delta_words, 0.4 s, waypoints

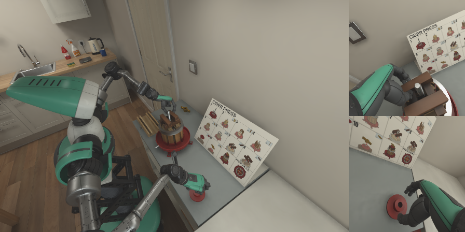R 19 768 362, 0 100 -1, 100 0 3, 57, tips 15 11 124, 23 83 125, 7 83 125, -10 40 66, -21 39 60. L -93 604 758, 16 96 -25, -85 1 -53, 18, tips 14 -30 124, 23 -64 125, 6 -64 125, -10 -43 55, -22 -42 51. Base. Camera 831, -7 64 76, 99 11 0

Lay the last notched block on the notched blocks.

R right 0t500500500i500500500m500500500r500500500l500500500 L right 2 down 3 near 3 tipaway 3 tipleft 2 close 15t502478492i498512496m499511495r500500500l500500500 B500500500
